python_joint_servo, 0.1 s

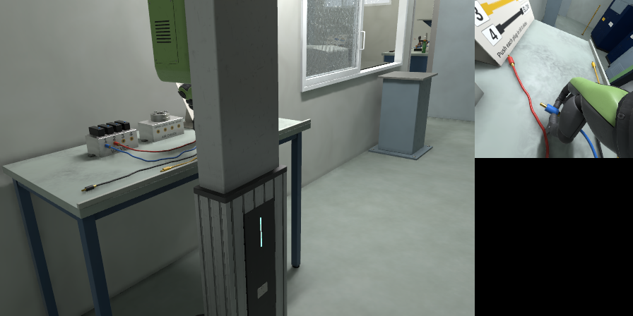R joints 17 27 80 -96 104, 492 -435 893, 21 15 -97, -31 -93 -21, 3, tips 18 33 106, 18 58 108, 7 45 63, -11 43 56. Torso joints 827. Base. Camera -743 734 1343, 62 -71 -32, -76 -65 -4
arm.servo_j([0.296, 0.475, 1.388, -1.668, 1.818])
arm.gripper.move(0.003)
arm.move_thumb(0.018, 0.033, 0.106)
arm.move_index(0.018, 0.058, 0.108)
arm.move_middle(0.007, 0.045, 0.063)
arm.move_ring(-0.011, 0.043, 0.056)
torso.move(0.827)
base.move(0.000, 0.000, 0.000)

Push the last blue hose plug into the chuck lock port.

arm.servo_j([0.293, 0.466, 1.397, -1.619, 1.723])
arm.gripper.move(0.000)
arm.move_thumb(0.018, 0.036, 0.105)
arm.move_index(0.019, 0.054, 0.105)
